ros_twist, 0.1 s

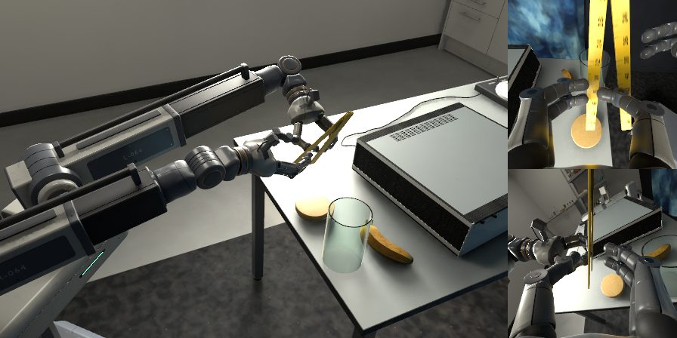R 511 459 278, 55 81 -20, 68 -57 -45, 33, tips 0 -26 145, 12 24 146, -12 25 146. L 547 545 228, 62 -64 -46, -72 -70 1, 10, tips 0 14 130, 12 -12 131, -12 -13 131. Camera 724 -325 855, -30 73 -62, 92 38 0

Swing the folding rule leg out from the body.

right_twist: {linear: {x: 0.001, y: -0.003, z: 0.005}, angular: {x: 0.04, y: 0.02, z: 0.00}}
right_gripper: {position: 0.034}
right_thumb: {thumb_x: 0.000, thumb_y: 0.000, thumb_z: 0.000}
right_index: {index_x: 0.000, index_y: 0.000, index_z: 0.000}
right_middle: {middle_x: 0.000, middle_y: 0.000, middle_z: 0.000}
left_twist: {linear: {x: 0.000, y: 0.000, z: 0.000}, angular: {x: 0.00, y: 0.00, z: 0.00}}
left_gripper: {position: 0.000}
left_thumb: {thumb_x: 0.000, thumb_y: 0.000, thumb_z: 0.000}
left_index: {index_x: 0.000, index_y: 0.000, index_z: 0.000}
left_middle: {middle_x: 0.000, middle_y: 0.000, middle_z: 0.000}
